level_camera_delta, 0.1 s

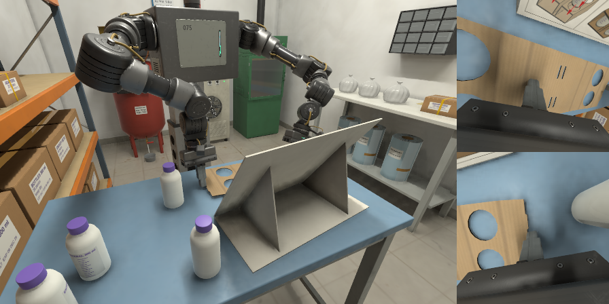R -91 426 616, 10 97 -20, -87 -1 -49, 0. L 239 428 753, -31 89 -32, -84 -42 -34, 0. Base. Camera 1294, 0 45 89, 100 1 0

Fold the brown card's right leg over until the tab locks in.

R505492503487510492500 L498509498500500501501 B500500500
